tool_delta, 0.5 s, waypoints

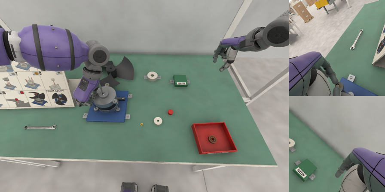R 304 334 394, 0 100 0, -15 0 99, 22, tips 15 21 124, 15 73 126, 7 43 74, -10 40 66. L -231 446 283, -1 100 7, 58 -6 81, 2, tips 17 -34 106, 19 -56 108, 7 -45 63, -10 -43 56. Base. Head 4 55. Camera 537, 0 82 57, 100 0 0

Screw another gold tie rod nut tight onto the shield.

R500500500t500500500i500499500m500501499r500500500 L499504501506506393504t500501500i499494500m500501508r500502506 B500500500
